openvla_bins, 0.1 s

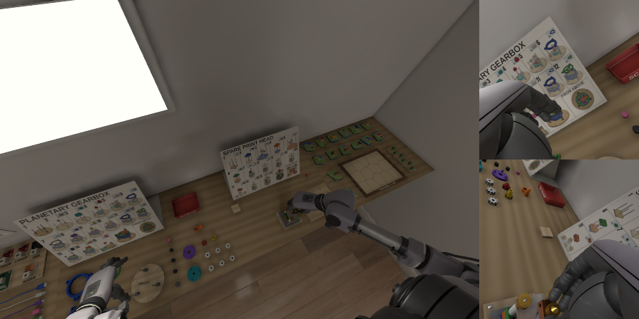R 253 230 778, 0 54 84, -92 -33 21, 14, tips 15 31 124, 22 61 125, 5 58 125, -11 40 66, -27 38 59. L -380 394 568, 0 53 85, 47 75 -47, 96, tips 15 12 123, 26 -105 124, 5 -106 125, -16 -106 122, -40 -102 103. Base. Head -28 58. Camera 910, 0 -53 -85

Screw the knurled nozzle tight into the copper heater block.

128 128 128 128 128 128 34 128 128 128 128 128 128 128 127 128 128 128 128 128 128 128 128 128 128 128 128 128 255 128 128 128 128 128 128 128 128 128 128 128 128 128 128 128 128 128 128 128 128
